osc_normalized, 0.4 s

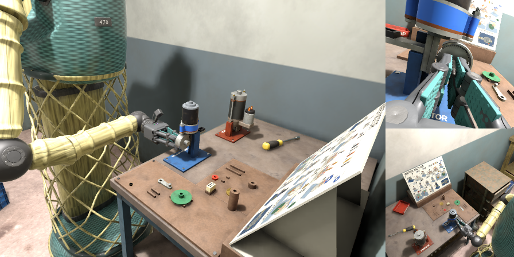R 473 94 61, 100 0 -1, 0 -100 0, 7. Base. Camera 1003 -466 490, -57 69 -43, 75 66 6

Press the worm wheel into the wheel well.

[0.007, 0.001, 0.000, -0.004, 0.001, -0.002, 0.61, -0.002, 0.000, 0.000]
